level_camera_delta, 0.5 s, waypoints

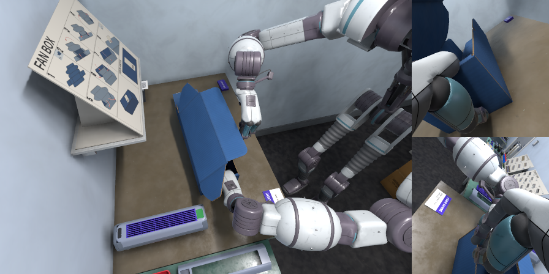R 126 638 509, -17 98 -9, 12 -7 -99, 2, tips 20 42 150, 31 65 155, 6 63 154. L 51 819 379, -16 94 30, 34 33 -88, 4, tips 21 -46 152, 30 -69 153, 6 -71 154. Base. Camera 846, -2 79 61, 100 3 0

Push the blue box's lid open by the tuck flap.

R443437484498500506498t504525490i498482491m501491495 L501506501500500502496t505469486i499516493m500509496 B500500500
